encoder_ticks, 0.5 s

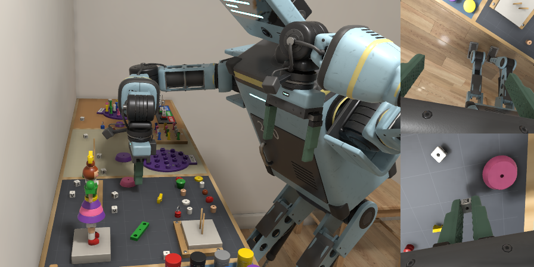R joints 111 37 -87 108 82 -90 86, 483 -145 43, 1 0 -100, -26 -97 0, 13. L joints 156 60 -88 132 126 -102 76, 321 244 280, 0 0 -100, 0 -100 0, 110. Torso joints 365. Base. Camera 876 809 576, -49 -80 -35, -86 50 8
3312,2465,1063,3276,2983,1023,3027,13,3822,2736,1047,3552,3482,891,2913,110,365,0,0,2048

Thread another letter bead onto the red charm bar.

3358,2666,1104,3430,3063,978,2985,7,3822,2736,1048,3552,3482,891,2913,110,365,0,0,2048
